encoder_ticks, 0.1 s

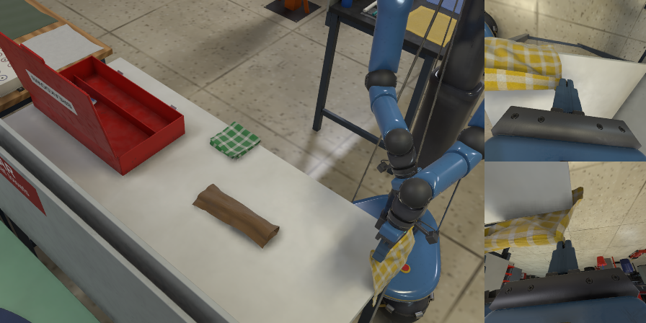R joints -39 9 94 21 -78 -51, 417 165 146, 8 53 -84, -100 2 -9, 3. L joints -4 21 83 1 -87 -85, 621 172 147, 28 -4 -96, 96 1 28, 2. Torso joints 827. Base. Camera 1457 400 1305, -52 -46 -72, -68 74 3
1599,2153,3113,2291,1159,1471,3,2001,2282,2989,2062,1059,1075,2,827,0,0,2048

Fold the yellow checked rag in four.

1621,2133,3129,2289,1143,1451,5,1972,2286,2967,2053,1077,1104,1,827,0,0,2048
